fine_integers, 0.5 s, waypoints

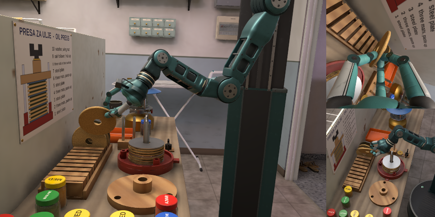R 320 -499 172, 3 -77 -63, -83 -37 42, 4, tips 0 -17 153, 6 4 149, -6 3 152. Base. Camera 1172 -85 374, -95 -25 -20, -26 96 4
31994,-49929,17167,20518,-10680,5396,368,0,-1679,15260,616,355,14915,-565,326,15157,0,0,0

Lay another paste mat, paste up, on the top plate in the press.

29997,-40404,19697,19437,-5492,1494,0,0,-12,14427,-548,-308,14116,1170,-678,13859,-2,0,2
